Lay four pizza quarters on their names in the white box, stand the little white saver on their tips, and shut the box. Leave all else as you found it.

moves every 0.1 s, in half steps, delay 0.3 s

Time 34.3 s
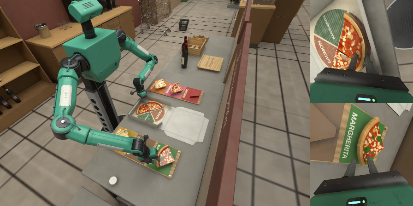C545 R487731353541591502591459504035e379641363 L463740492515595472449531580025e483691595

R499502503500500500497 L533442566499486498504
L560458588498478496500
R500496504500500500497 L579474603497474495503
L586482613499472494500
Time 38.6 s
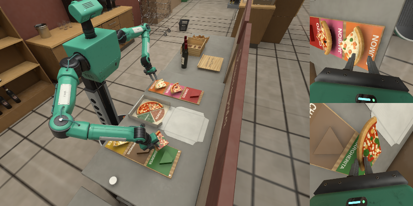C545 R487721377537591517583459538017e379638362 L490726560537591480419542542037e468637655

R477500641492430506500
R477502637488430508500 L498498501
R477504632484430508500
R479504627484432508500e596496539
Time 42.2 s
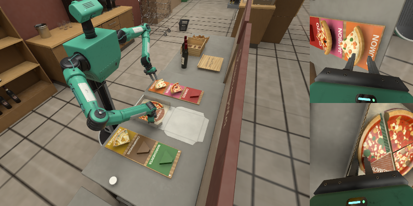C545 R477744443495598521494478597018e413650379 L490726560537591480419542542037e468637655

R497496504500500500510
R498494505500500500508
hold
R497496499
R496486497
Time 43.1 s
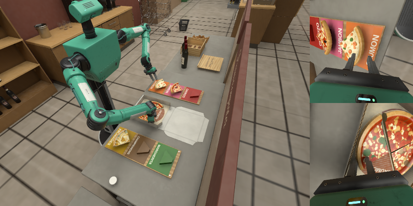C545 R477742443495598521494478597025e413649378 L490726560537591480419542542037e468637655

R480444456499540503505
R471464443497560504500
R465482435496576504503
R459492431494582505500
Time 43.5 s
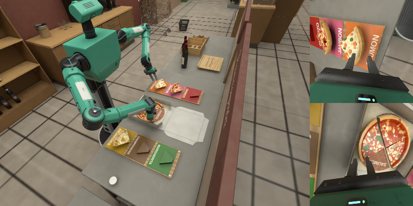C545 R477729439497598521500479598025e409642374 L490726560537591480419542542037e468637655

R459492431494582505504
R459490431496584504500
R459490431496584504504e436488481
R456492430494584505500e440486483
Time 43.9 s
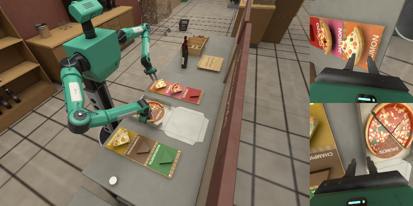C545 R470724426504598518549483585034e396638367 L490726560537591480419542542037e468637655

R456492430494584505503e444490488
R457492432496584504500e445490489
R457490432496584504504 L499500498
R456492430494584505500 L504506496
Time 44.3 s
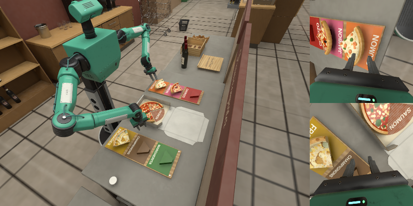C545 R462722411509599509590488541042e381635362 L490726560537591480419542542037e468637655

R456496430496584504504 L509512491502498499500
R455498429496584500500 L513524487
R454500427498582496504 L515532486500498500497
R453504425500582491500 L512530489
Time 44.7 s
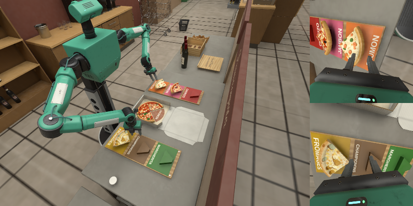C545 R453721396508600500598492481049e369633360 L491727559537591480419542542037e468638654

R454504422501582484504 L507522496
R451508421500582482500 L502512499502500499497
R451510421500582482504e438486507
R451510421501582484500e450486507 L500498500500500500497
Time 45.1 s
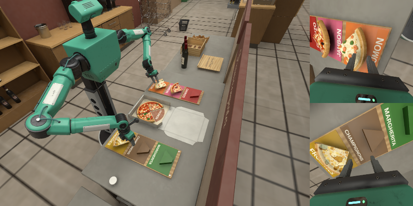C545 R443721380508599493569489428057e355633360 L494733557538591481419542541034e470645652

R453510421501582484504e454486507
R451510421501582484500 L499500503500500500497
R451510421500584482504
R454510427500584482500 L498498501500500500497
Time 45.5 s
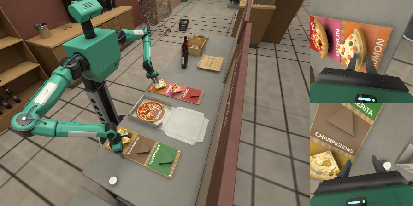C545 R433723363515598486514484402065e341630361 L494734556538591482419542541028e470647651

R458510434499580485500
R465512444500570487500 L498498501500500500497
R472512454500560487500
R482514469500548487500 L498500501500500500497
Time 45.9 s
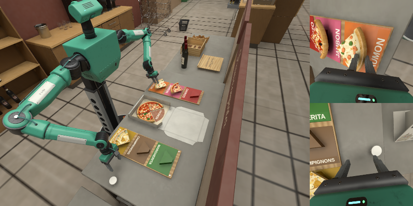C545 R423726347516596477453487413073e333628363 L494734556538591482419542541022e470647651

R493514481500538487503
R499514489501530488500
R502512495500526491500 L499498503
R502506499499514494500 L499492503500500500497
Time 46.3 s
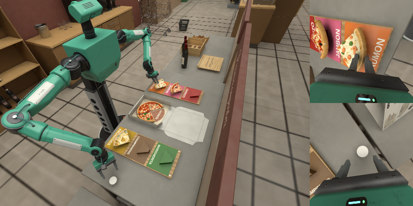C545 R418729336513595471418494443073e331629363 L494734556538591482419542541020e470647651

L498482501
L498468501
L499460503499500498497
R498498501 L499464503
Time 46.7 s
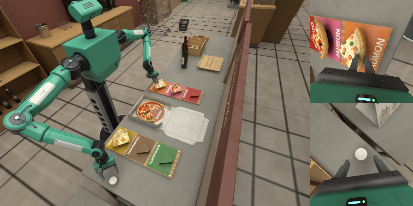C545 R418732335514594469409500459076e332630363 L495734556537591482419542541019e470646651

L498476501500500500500
L500486500
L501494502500500500497
hold
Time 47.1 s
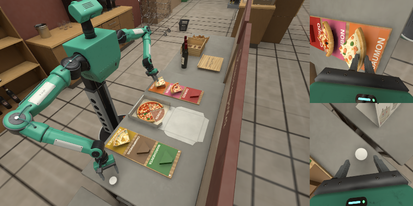C545 R418732335515594468409500458076e332630363 L494727556538591482419542541019e470642652

hold
hold
hold
L498500501500500500497
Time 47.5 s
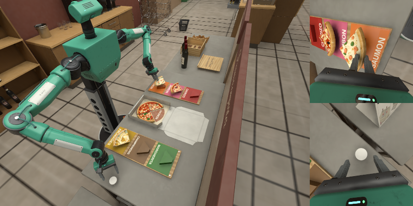C545 R418732335515594468409500458076e332630363 L495725556538591482419542541018e470641653

R499498503
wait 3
L504490494499494498500
L511480481499486498500
L515474463500474500500e528548466
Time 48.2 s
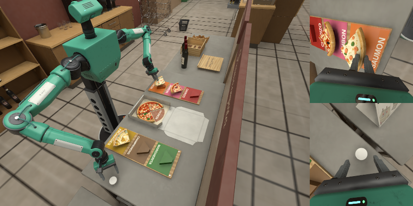C545 R418732335515594468409500458076e332630363 L495725556537591482419542541017e470642652

L519476448500460500500e540576442
L516482438499442498497
L508490436499430498500
L504494433500426500500
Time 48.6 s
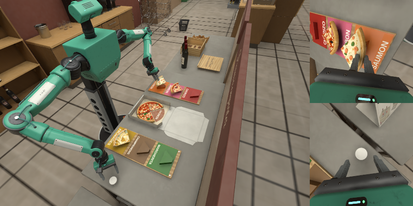C545 R418732335515594468409500458076e332630363 L496723554539591485416542535017e473647649

L501496428500424500500e550590367
L499496427500424500500e561552359
L501496426499426498500e561524364
L501496426499426498500e562498370
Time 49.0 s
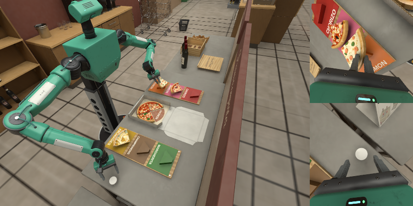C545 R418732335515594469409500458076e332630363 L499720538541591505410542490017e481670628

L499496427499426498500e569464375
L499496427499424498500e564452383
L499496427497424499500e546460392
L500498424496424500500e531468401
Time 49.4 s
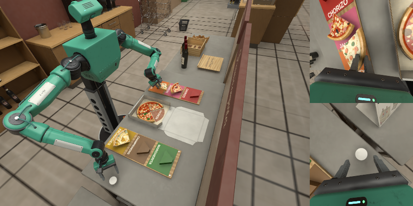C545 R418732335515594469409500458076e332630363 L500720522533591526429542443017e494677599

L501500421495424498500e523466408
L501500419495426498500e521456413
L501502417492426497500e521446418
L502502416494426496500e519440423
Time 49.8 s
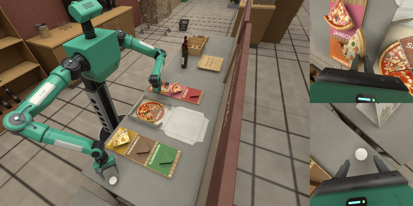C545 R418732335515594469409500458076e332630363 L500719505514591539470541414017e504668576

L503500418494424496500e510454428
L504498415494424496500e495484437
L502500416492426497500e485510445
L502504420493426499500
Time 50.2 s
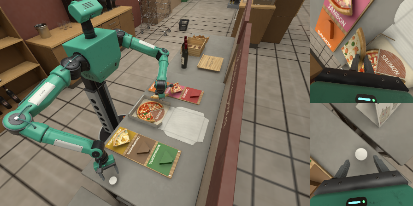C545 R418732335515594469409500458076e332629363 L500720487494592538521538410017e509658559

L503508427493428499500
L502518438495444498500
L502528452496462497500
L502532472497480499500
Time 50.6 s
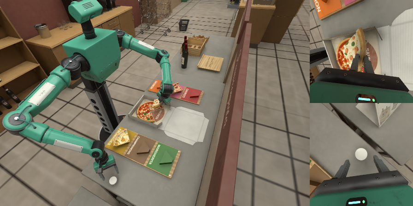C545 R418732335515594469409500458076e332630363 L501721469477594525567534434017e507657547

L501530493
L500518504
hold
L497498504
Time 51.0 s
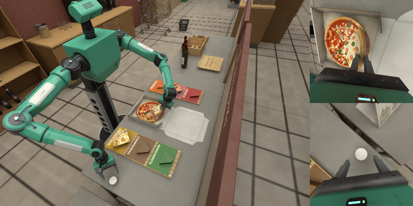C545 R418732335515594469409500458076e332630363 L502726457471595515584532457017e503661540

hold
hold
hold
hold
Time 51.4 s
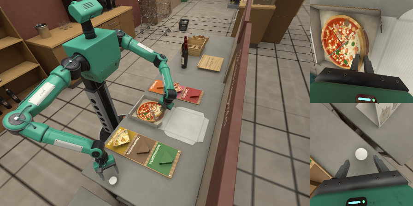C545 R418732335515594469409500458076e332630363 L502728458471595515584532457017e503662540

hold
L500496504
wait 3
L503506501
L504518498
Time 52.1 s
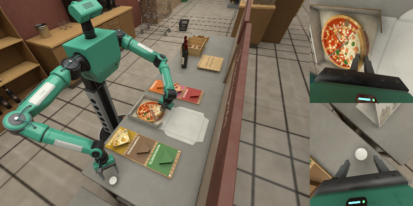C545 R418732335515594469409500458076e332630363 L502728458471595515584532457017e503662541

L505530497
L505536497500498500500
L504536498
L499532503
L496522504
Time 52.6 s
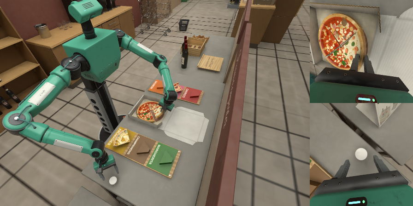C545 R418732335515594469409500458076e332630363 L503732457471595515584532457017e501663539

L492514506
L490510507
L488508508
hold
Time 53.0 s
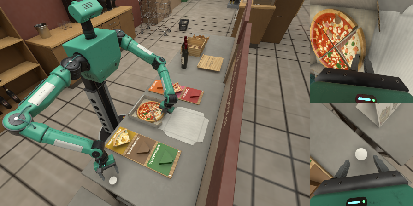C545 R418732335515594469409500458076e332630363 L504739457471595515585532458017e499666537

hold
hold
L497496504500500500510
R499498503 L494494505500500500508
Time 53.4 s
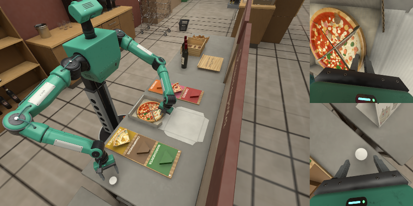C545 R418732335515594469409500458076e332630363 L502742457471595515585532458017e499667538

R502506499
R505518493500502500497 L497494504
R506532486 L503486501
R508540485501500502497 L508472498
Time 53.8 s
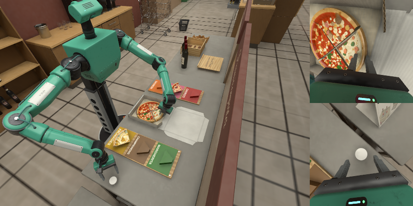C545 R418732335515594469409500458076e332630363 L501741458471595515585532458025e499667539

R504536487 L516448496
R505526493500500500497 L523430497500504500505
R501512497 L533428521496518496500
R499502503499500498497 L538440553488536490512
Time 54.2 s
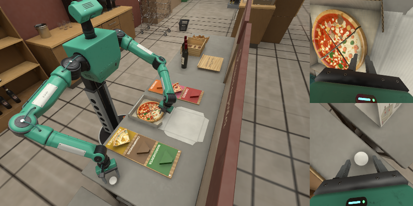C545 R419740331514594469409500459070e336633362 L502737457471595515585532458025e500666539

L545458589481554485500
R498496505500500500497 L551472613477568480508
R499496503 L551480624476576479500
R498498501498500501497 L551480622476578479508
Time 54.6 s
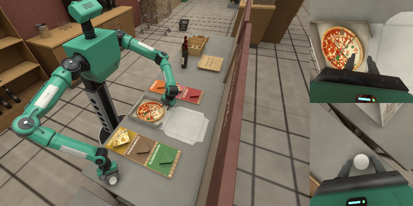C545 R420743330514594469409500459064e339635362 L510723463479597514577525441038e506659545

R498498501 L551480622483578475500
R499498503500500500497 L550480625490578471509
L549478623495576469500
R499496503500500500497 L550478621499574467505
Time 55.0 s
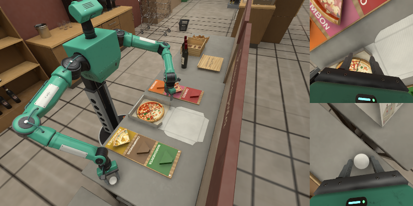C545 R420743330514594469409500459058e339635362 L521719489500600502535502406054e512652576

L545480607499568471500
R498498501500500500497 L536484589499556476500
L525488563500540482500e471472566
R500498500500500500497 L513492538501524488500
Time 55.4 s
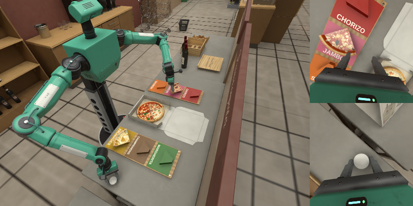C545 R420743330514594469409500459052e339635362 L531715515523597492480497402068e507644606

R501492502 L505496515500510496500
R499482503500500500497 L501498506499502498503
R498468501 L501498502500500500500
R498458501
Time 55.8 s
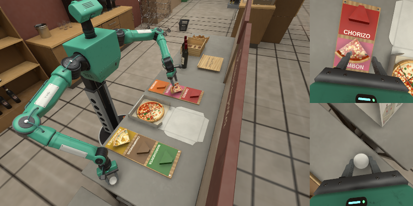C545 R420743330514594469409500459046e339635362 L536713527531594485455500411068e501638622

R499462503
R499474503
R498488501
hold
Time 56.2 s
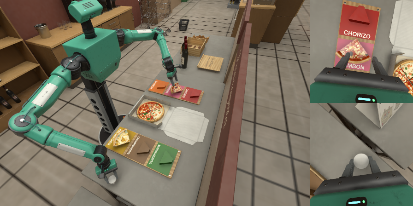C545 R420736330514594469409500459045e336633362 L536713527531594485455500411071e500638623

hold
hold
R502484508
R505470513500496500500
R508448525500494500500
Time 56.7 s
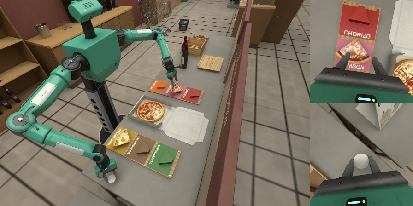C545 R420734330514594469409500459045e335631363 L536713527531594485455500411071e500638623

R513436538500492500500
R525446568500484500500
R539464595500476500500
R549482614500470500500e529504492
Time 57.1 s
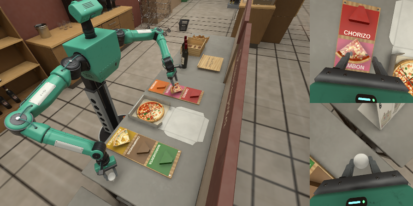C545 R421728333514594469410500457045e333630363 L536713526531594485455500411071e500638623

R553492628500468500500
R555496631500468500500
R553498632500468500500
R553496632500468500500
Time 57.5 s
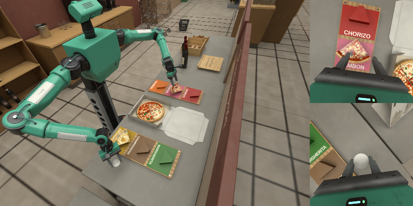C545 R429720351519594472418500443045e334629363 L536713527531594485455500411071e500638623

R552496633500468500500e579526492
R551498631502468499500e588526496
R553498632502466499500e597530501
R553500632500466500500
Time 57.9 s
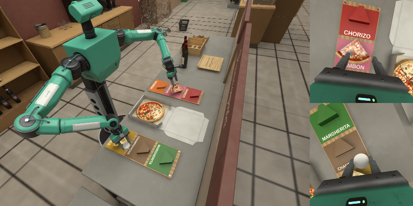C545 R441720379525594477434499425045e345634361 L536713527531594485455500411071e500638623

R553500632500468500500
R551500631500468500500e615538523
R551502631500468500500e619534532
R552502633500468500500e621532540
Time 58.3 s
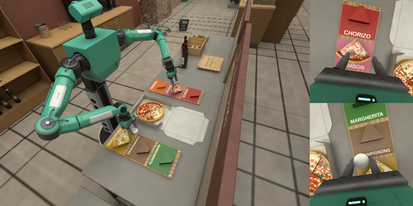C545 R452720407530594484454500411045e365640361 L536713527531594485455500411071e500638623

R552502633502468499500e619530550
R551500631502466499500e614528557
R549500628500466500500e608524564
R542506611500472500500e592520563
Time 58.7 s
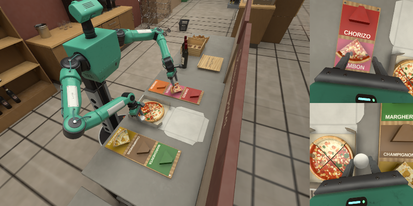C545 R464720435533594491476499403045e391648367 L536713527531594485455500411071e500638623

R533514588502478499500e570516554
R516522550502488499500e535518534
R505524518
R498516501
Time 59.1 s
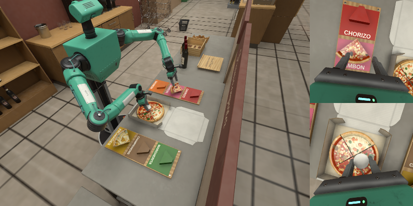C545 R475721462534594499499499400045e414653381 L537713527531594485455500411071e500638623

hold
hold
hold
hold
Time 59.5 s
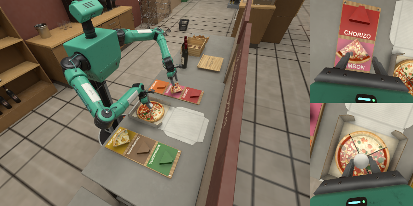C545 R477726469534594502505500400045e418657385 L536713527531594485455500411071e500638623

hold
hold
hold
hold
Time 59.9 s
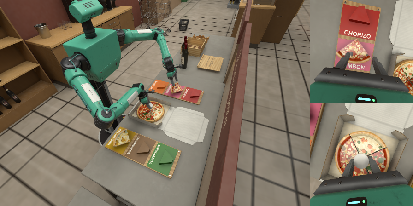C545 R477726468534594502505500400045e418657385 L537713527531594485455500411071e500638623

R495500498
hold
R496498497
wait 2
R496512500500498500500
R495526503
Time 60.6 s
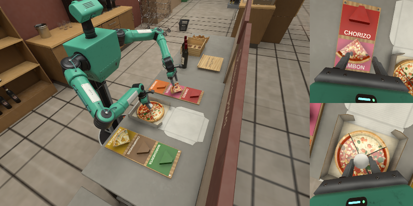C545 R477726468534594502505500400045e418657385 L537713527531594485455500411071e500638623

R495536503
R496538500
R496538500499500498500
R496532500
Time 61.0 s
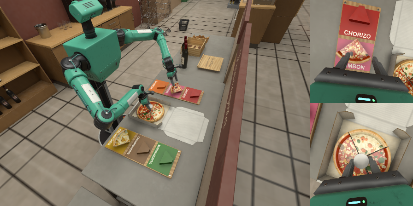C545 R476730469534594502506500400045e417658386 L537713527531594485455500411071e500638623

R497524499
R497518499
hold
hold
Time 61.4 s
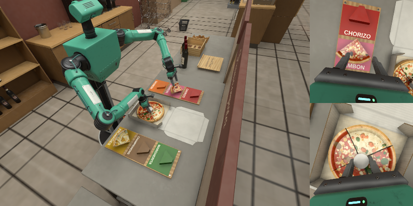C545 R476737469534594502506500400045e416663387 L537713527531594485455500411071e500638623

hold
R497498499500500500519
R497500499
hold
hold
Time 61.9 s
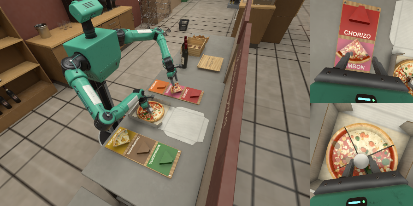C545 R476739469534594502506500400045e416664388 L537713527531594485455500411071e500638623

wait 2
R496492500
R491482500e504486494
R486464498
R476444497
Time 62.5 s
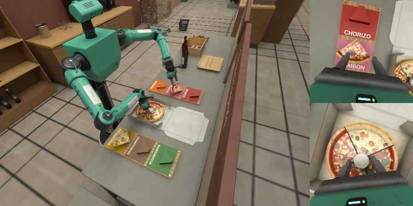C545 R476739469534594502506500400064e416664388 L537713527531594485455500411071e500638623

R479432486501502502500 L496498496
R492432466501508502500 L495500485
R513446437502518504503e481458467 L492504466501500502500
R537468410503528505500e477460467 L489510443502500504500
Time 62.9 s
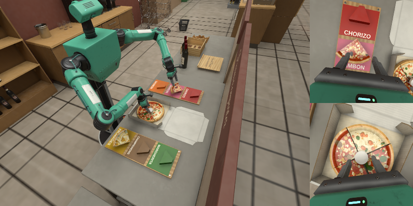C545 R473732469534594502506500400064e415660385 L537713527531594485455500411071e500638623

R552484391502532508500 L486512420503500505500
R558492383502532508500 L483516401503500505500
R558498383501532506500 L480518389504500507500
R557502386500532504500 L478520386504500507500e532524381
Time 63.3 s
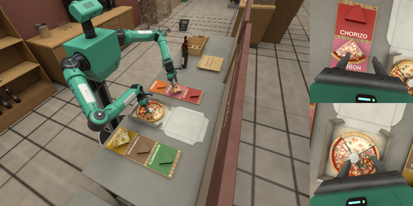C545 R476721456532595499493501400067e411652379 L535714520529594485455500411071e503640617

R549508397500528504503 L482520397503500505500
R542510414500524504500e504492500 L486520415502500504500
R529514443499520503500 L492520444501500502500
R518518473498512501500 L498520474501500502500
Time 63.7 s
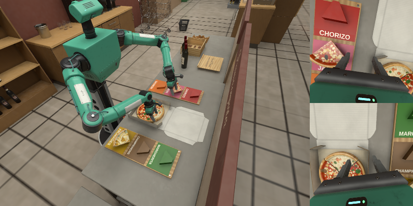C545 R489721432525596493470501405067e407649375 L532718498524596488455500411071e511645594

R507516492500506500500 L501516493
R502506499 L500506500
R498500501
hold
